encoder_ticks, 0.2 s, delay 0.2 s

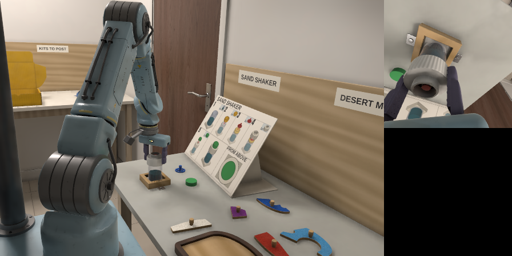R joints -50 36 1 110 -11 39 5, 363 377 93, 0 0 -100, -60 80 0, 58. Torso joints 516. Base. Camera -38 -578 510, 50 82 -28, 86 -50 5
1478,2460,2064,3297,1919,2497,2105,58,516,0,0,2048

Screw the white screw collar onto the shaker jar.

1385,2493,1904,3246,2071,2542,2522,48,516,0,0,2048
